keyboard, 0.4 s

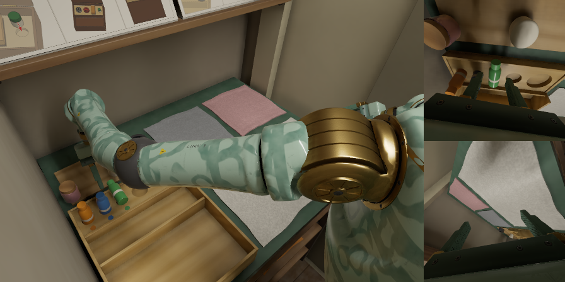R 392 524 600, -58 70 42, 5 54 -84, 110. L -251 618 485, 20 92 -32, 84 0 54, 49. Base. Camera 1495, 3 69 72, 100 -4 0

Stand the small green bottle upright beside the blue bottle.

L> d6 f29 s9 k2 q1 l1
